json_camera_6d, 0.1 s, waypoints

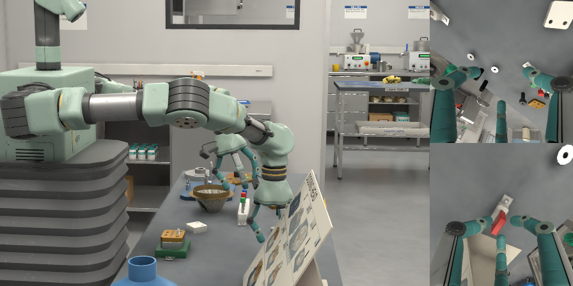R 140 231 1618, -1 98 19, 100 3 -9, 35, tips 0 -26 147, 22 13 146, -22 13 146. L 76 108 1850, 32 94 12, -88 24 42, 80, tips 0 49 146, 41 -24 146, -42 -24 146. Base. Camera 600, 0 -98 -19
{"right": {"position": [0.140, 0.231, 1.618], "rotation": [0.088, -0.187, 0.978, 0.996, 0.026, -0.085], "gripper": 0.035, "thumb": [0.000, -0.026, 0.147], "index": [0.022, 0.013, 0.146], "middle": [-0.022, 0.013, 0.146]}, "left": {"position": [0.076, 0.108, 1.850], "rotation": [-0.363, 0.240, -0.900, -0.875, 0.244, 0.418], "gripper": 0.080, "thumb": [0.000, 0.049, 0.146], "index": [0.041, -0.024, 0.146], "middle": [-0.042, -0.024, 0.146]}, "base": [0.000, 0.000, 0.000]}

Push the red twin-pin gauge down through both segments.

{"right": {"position": [0.141, 0.240, 1.618], "rotation": [0.090, -0.187, 0.978, 0.996, 0.022, -0.087], "gripper": 0.019, "thumb": [0.000, -0.015, 0.147], "index": [0.013, 0.008, 0.146], "middle": [-0.013, 0.008, 0.146]}, "left": {"position": [0.075, 0.108, 1.850], "rotation": [-0.366, 0.236, -0.900, -0.877, 0.237, 0.419], "gripper": 0.081, "thumb": [0.000, 0.049, 0.146], "index": [0.041, -0.024, 0.146], "middle": [-0.043, -0.024, 0.146]}, "base": [-0.001, 0.000, 0.000]}
